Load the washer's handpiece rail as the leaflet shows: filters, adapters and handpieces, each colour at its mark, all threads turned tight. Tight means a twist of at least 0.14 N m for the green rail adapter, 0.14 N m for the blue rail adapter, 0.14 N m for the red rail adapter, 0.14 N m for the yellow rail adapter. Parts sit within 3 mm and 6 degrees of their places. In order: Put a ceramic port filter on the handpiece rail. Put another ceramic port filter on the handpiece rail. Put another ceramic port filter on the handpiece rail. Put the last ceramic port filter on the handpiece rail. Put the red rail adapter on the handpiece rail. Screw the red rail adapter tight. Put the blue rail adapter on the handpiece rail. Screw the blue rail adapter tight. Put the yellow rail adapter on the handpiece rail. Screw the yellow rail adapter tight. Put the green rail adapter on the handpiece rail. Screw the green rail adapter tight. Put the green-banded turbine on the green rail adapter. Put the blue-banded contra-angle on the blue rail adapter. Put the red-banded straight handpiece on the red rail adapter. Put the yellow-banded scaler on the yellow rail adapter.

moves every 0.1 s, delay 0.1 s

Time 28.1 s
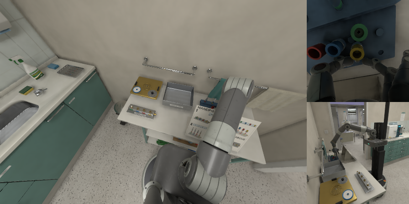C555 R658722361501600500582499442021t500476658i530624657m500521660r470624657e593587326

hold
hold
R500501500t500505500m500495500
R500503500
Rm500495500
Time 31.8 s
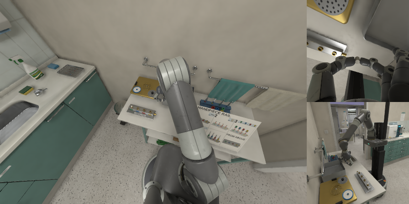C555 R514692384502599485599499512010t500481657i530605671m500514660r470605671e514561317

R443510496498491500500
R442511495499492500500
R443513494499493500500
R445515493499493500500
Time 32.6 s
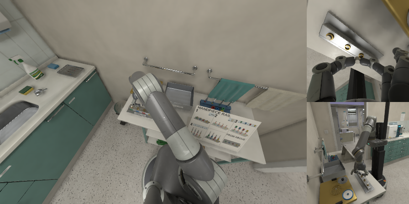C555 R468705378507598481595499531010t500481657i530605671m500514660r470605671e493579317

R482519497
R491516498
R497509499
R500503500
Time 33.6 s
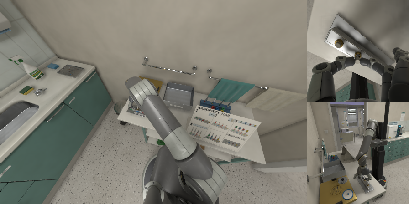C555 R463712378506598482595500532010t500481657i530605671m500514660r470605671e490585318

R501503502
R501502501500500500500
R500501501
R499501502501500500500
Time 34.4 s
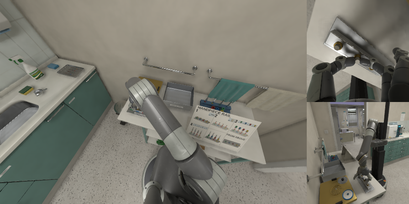C555 R463713378504599490595500532010t500481657i530605671m500514660r470605671e490580314

R501500498508500503500
hold
hold
hold
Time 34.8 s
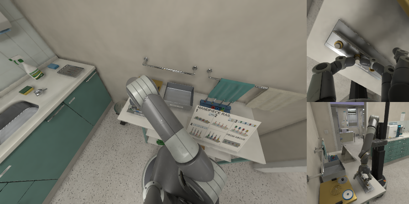C555 R463713378500600500595500532010t500481657i530605671m500514660r470605671e490576312

Rm500498499
Rt500501500m500499500
Rt500499500m500501500
Rt500498500m500502500
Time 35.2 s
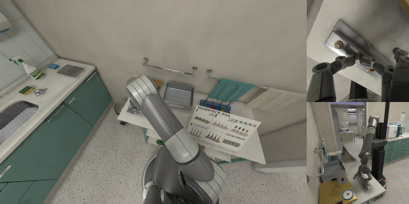C555 R463713378500600500595500532011t500481657i530605671m500515660r470605671e490576312

Rt500496500m500503500
Rt500495500m500504500
R500498500t500497500i500505497m500505500r500505497
R500496500i500511493r500511493
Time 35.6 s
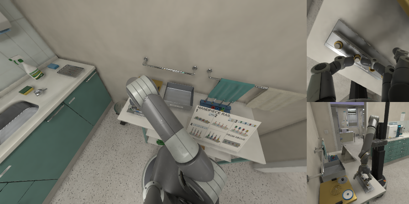C555 R463713378500600500595500532018t500477657i530605671m500518660r470605671e490576312

R502488500i500515490r500515490
R506480500500501500500i500513491r500513491
R517475502500503500500i500509493r500509493
R530476503500504500500i500505496r500505496
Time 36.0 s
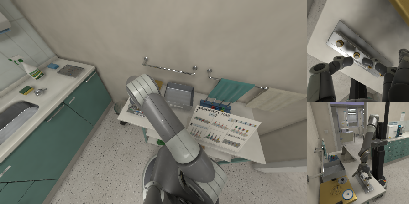C555 R464708378500600500595500532022t500476657i530619662m500521660r470619662e491572311

R541478504500505500500i500503497r500503497
R548480504500506500500i500502498r500502498
R552483505499507500500
R554485505499508500500
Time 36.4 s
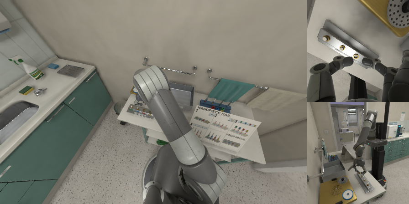C555 R483698380500600501597500523022t500476657i530624657m500521660r470624657e503560310

R554487505500508500500
R554488504500508499500
R555490504499509499500
R555492504499510500500
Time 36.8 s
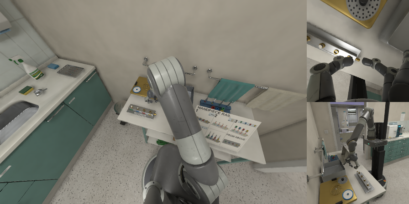C555 R507692382500600501599500511022t500476657i530624657m500521660r470624657e513554311

R555493503500510500500
R556494502500510499500
R556495501500510500500
R555496502500510500500
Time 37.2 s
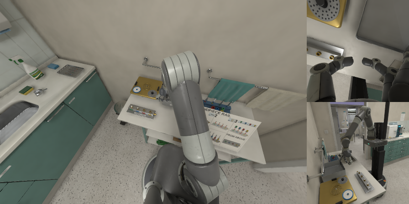C555 R532689383500600500600500495022t500476657i530624657m500521660r470624657e524551313

R556497501500510500500
R555499500500510499500
R556501499500510499500
R555502499500510500500
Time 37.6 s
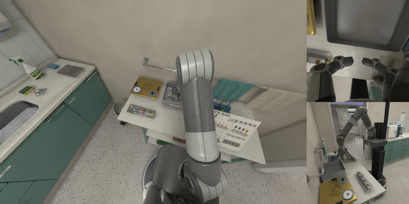C555 R553688384500600500598500482022t500476657i530624657m500521660r470624657e532551315

R555503498500510500500
R555505496500510500500
R555508495500510500500
R555509494500510500500
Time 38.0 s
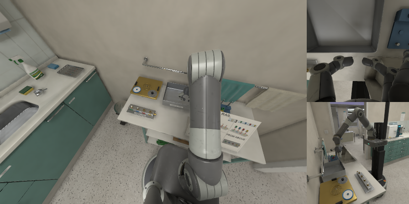C555 R581690383500600500594500465022t500476657i530624657m500521660r470624657e546555320

R554510492500510499500
R553512491501509499500
R552515490501509500500
R552517489500509500500
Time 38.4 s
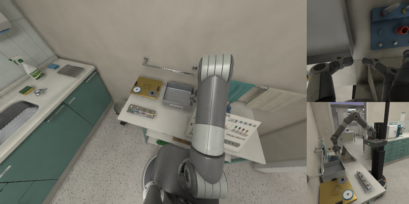C555 R605695379500600500588500452022t500476657i530624657m500521660r470624657e559561324

R550520487500508500500
R548522486501507499500
R545524484501507499500
R540524484500506500500
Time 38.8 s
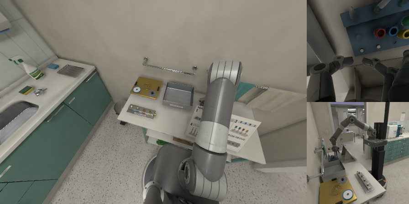C555 R626705373500600500581500441022t500476657i530624657m500521660r470624657e572570327

R532523486500505500500
R525521488501504499500
R517518491
R510515494
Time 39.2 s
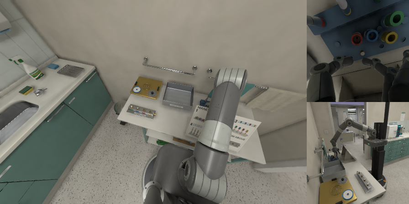C555 R640715367500600500577500436022t500476657i530624657m500521660r470624657e581578327

R504509498
R501503499
hold
hold
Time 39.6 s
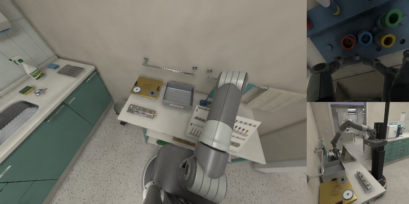C555 R641718366500600500577500436022t500476657i530624657m500521660r470624657e583579328

R499506500
R498511500499501500500
R498511500
R499509500
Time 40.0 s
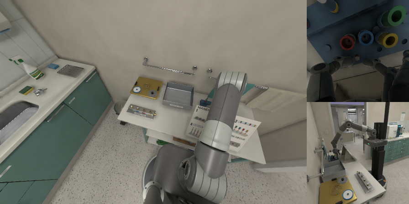C555 R641721366500600500576500435022t500476657i530624657m500521660r470624657e583582329

R500507499
R501504500
hold
hold
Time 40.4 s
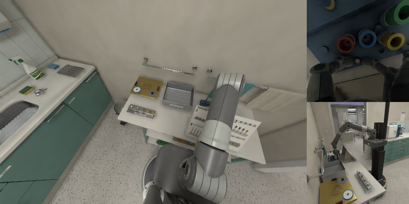C555 R641723366500600500576500435022t500476657i530624657m500521660r470624657e583583329

R500501501t500504501m500496501
Rt500505501
R500501501m500495500
Rt500504500m500495500
Rt500504500m500495500
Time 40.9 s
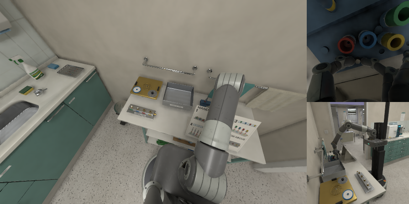C555 R641723367500600500576500435013t500480658i530624657m500517660r470624657e583583329

Rm500497500
R501500499t500499499i500500501m500498499r500500501
R501493499t500500498i500496504m500496497r500496504
R499484501i500493506r500493506
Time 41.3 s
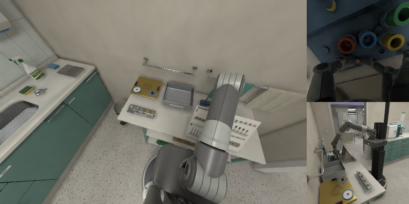C555 R641722366500600500576500435011t500481658i530624657m500515660r470624657e583582329

R491475505500498500500t500503499i500493506m500496498r500493506
R481471510499496501500i500492506r500492506
R471469514499494501500i500492506r500492506
R463470517499493501500i500492505r500492505
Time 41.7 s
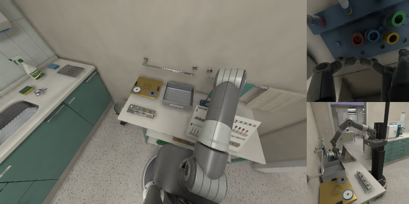C555 R633710371500600500580500440010t500481657i530615665m500515660r470614665e576573327

R456472516498492501500i500493504r500493504
R453474515498492501500i500494503r500495503
R450477513498491501500i500496503r500496503
R449480511498491501500
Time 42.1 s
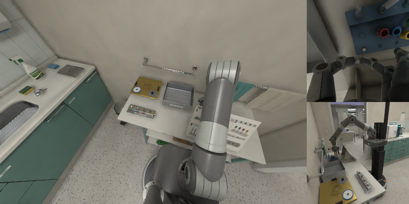C555 R613698377499600498587500450010t500482657i530607670m500515660r470607670e562564325

R448483510497490502500
R446485509497489502500
R445487507498489501500
R444489504498489501500
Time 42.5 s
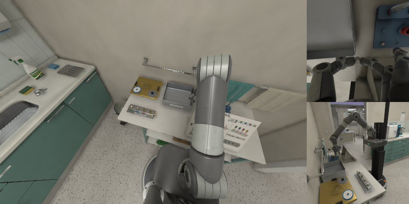C555 R589691381498600494594500465010t500482657i530606671m500515660r470606671e549558322

R444491503497489501500
R445494502497489501500
R444496501498489501500
R444498499498489501500
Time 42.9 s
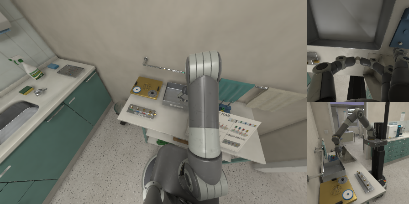C555 R568689381499600491598499479010t500482657i530605671m500515660r470605671e540555319

R443500498497489501500
R444502498497489501500
R444504497498489500500
R444505496498489500500
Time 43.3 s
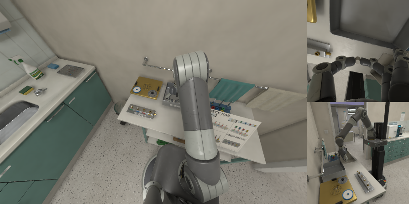C555 R540689380500599487600500498010t500482657i530605671m500515660r470605671e526555316

R444507495498489501500
R445510494498490501500
R446512494498491500500
R445513494498491500500
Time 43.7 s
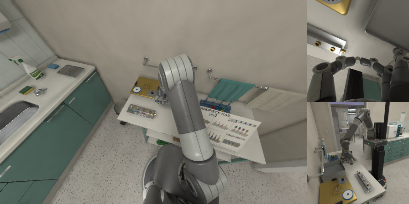C555 R515693378502599484599500514010t500482657i530605671m500515660r470605671e516558316

R446516493498491500500
R447518493499491500500
R450519494499492500500
R455520494499494500500
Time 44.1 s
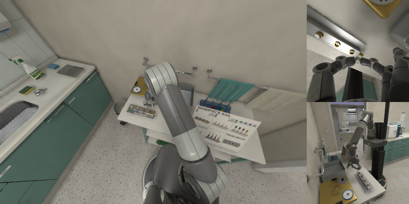C555 R492701375505598482596500527010t500482657i530605671m500515660r470605671e504566316

R462520495500495501500
R471518496500496501500
R482516498
R490515499
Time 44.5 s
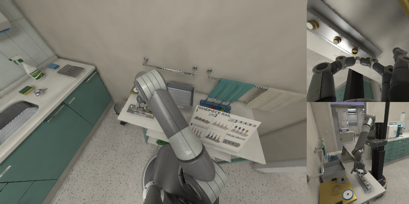C555 R480708373506598481595500532010t500482657i530605671m500515660r470605671e498573317

R496509500
R499503500
hold
hold
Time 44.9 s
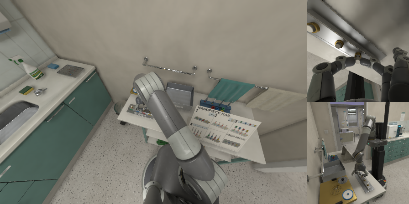C555 R478712373506598482595500532010t500482657i530605671m500515660r470605671e497576318

R501501500
R501502499
R501503499500500499500
R500503500
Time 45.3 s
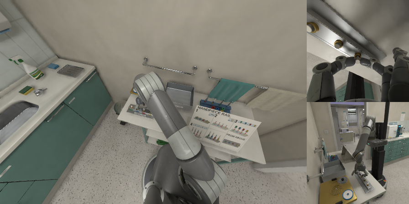C555 R478713373506598482595500532010t500482657i530605671m500515660r470605671e496576318

R500502501
R500501502501500500500
R501501501504500502500
R501501499508500503500
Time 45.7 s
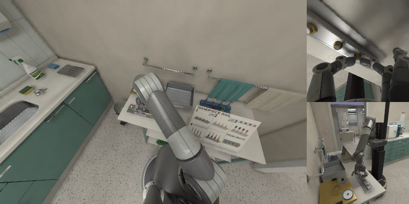C555 R478713373506599484595500532010t500482657i530605671m500515660r470605671e497576317

R501500497512500504500
R501500497513500504500
R501500498508500503500
hold
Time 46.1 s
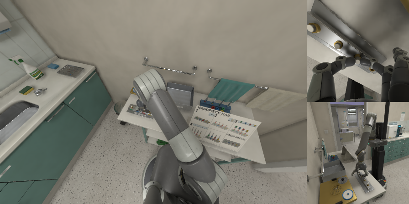C555 R478714373501600499595500532010t500482657i530605671m500515660r470605671e497570314

hold
R499500500
Rt500501499m500497499
Rt500501500m500499500
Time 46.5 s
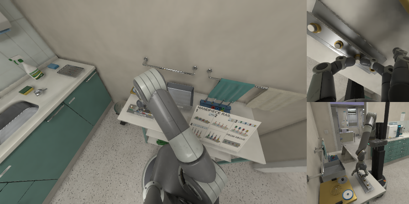C555 R478714373500600500595500532010t500482657i530605671m500515660r470605671e497569313

R501501500t500499500m500501500
Rt500498500m500502500
R500500500t500496500m500504500
Rt500495500m500505500
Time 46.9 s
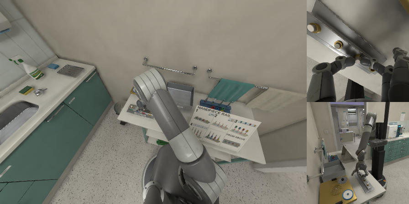C555 R478714373500600500595500532012t500480657i530605671m500516660r470605671e497569313

R500499500
R501498500t500498500i500506496m500503500r500506496
R501496500i500512491r500512491
R503488500i500515490r500515490
